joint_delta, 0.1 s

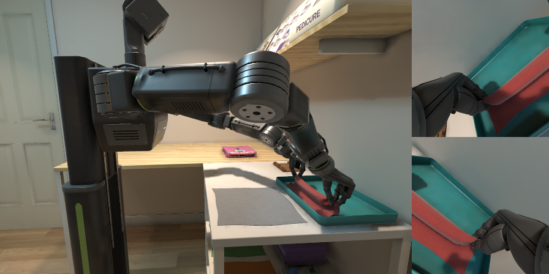R joints 92 29 -121 82 51 -44 81, 647 -151 46, 5 0 -100, 100 -2 5, 0, tips 12 29 105, 20 41 105, 6 42 106, -8 36 47, -18 35 42. L joints 71 22 -88 78 37 -63 68, 641 64 45, 5 0 -100, -100 0 -5, 0, tips 13 -30 105, 22 -43 106, 6 -43 106, -8 -36 47, -18 -35 43. Torso joints 680. Base. Camera 249 -677 328, 4 99 -15, 100 -4 -2

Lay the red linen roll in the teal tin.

R452447503386426544542499t504530486i496486494m498486492r500500500l500500500 L482457497388436588503500t503470486i494514493m497515491r500500500l501501500 T503 B500500500
